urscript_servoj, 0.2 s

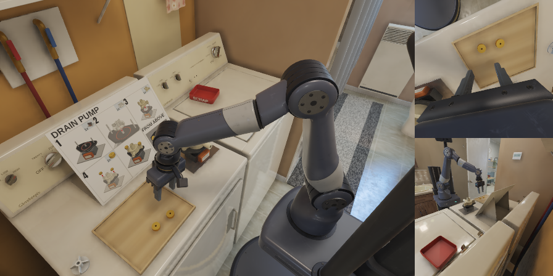R joints -39 29 82 3 60 35, 434 315 115, 10 13 -99, -5 99 13, 50. Torso joints 511. Camera 42 553 757, 49 -54 -69, -75 -67 0
servoj([-0.6786, 0.5054, 1.4352, 0.0491, 1.0419, 0.6153])
rq_move(140)
set_torso([0.511])

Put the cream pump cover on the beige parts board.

servoj([-0.5928, 0.4163, 1.5235, 0.0824, 0.9638, 0.9382])
